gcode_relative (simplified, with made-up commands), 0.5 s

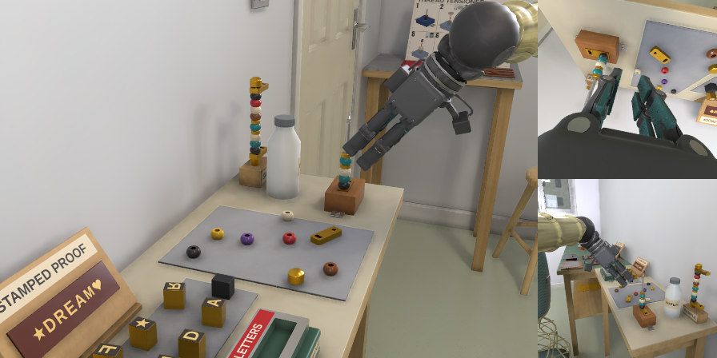R 560 -286 133, 63 -1 -78, 3 100 1, 29. Camera 327 518 399, 41 -83 -36, -89 -45 2

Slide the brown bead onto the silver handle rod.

G91 G1 X2.8 Y85.1 Z-20.4 A0.0 B0.4 C-15.6 S28.7
